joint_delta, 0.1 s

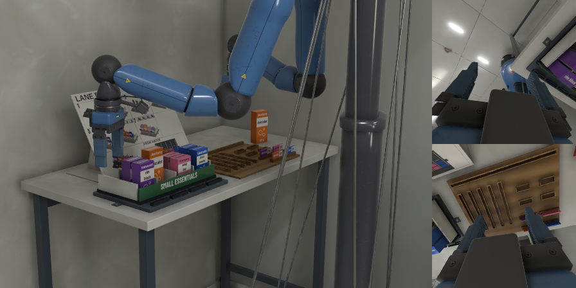R joints 31 -10 123 0 -107 -1, 339 -367 172, 9 -5 -99, -49 -87 0, 76. L joints 15 13 97 0 -110 -15, 494 328 175, 0 0 -100, 0 -100 0, 94. Torso joints 832. Base. Camera -195 1865 640, 25 -94 -25, -97 -26 0

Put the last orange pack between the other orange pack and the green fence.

R607551451504487414500 L499500501499500500500 B500500500
